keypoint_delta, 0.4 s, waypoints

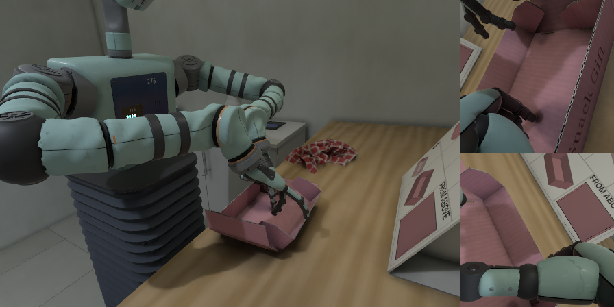R 50 303 475, -15 99 9, 98 16 -13, 81, tips 82 -19 67, 18 56 105, 4 118 93. L 60 354 628, -9 97 21, -51 -23 83, 72, tips -1 25 91, 11 -82 105, 5 -37 63. Base. Camera 376, -3 34 94, 100 8 0

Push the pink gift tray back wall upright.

R501508500500499500500499500t500500500i500500500m500509493 L501509500506500491487496520t498494504i502511502m500501499 B500500500
